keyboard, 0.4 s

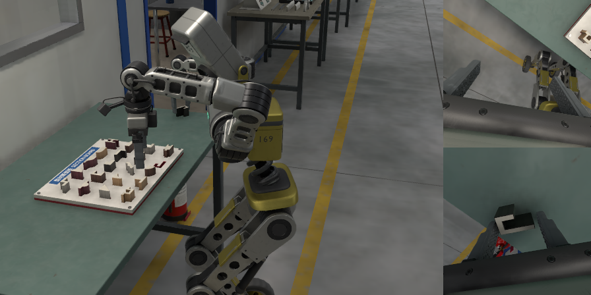R -184 874 2267, 0 100 0, -77 0 -64, 61. L -210 613 1272, 0 100 0, -7 0 100, 110. Base. Camera 907, 0 42 91, 100 1 0

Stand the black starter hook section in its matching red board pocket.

R> r1 x22
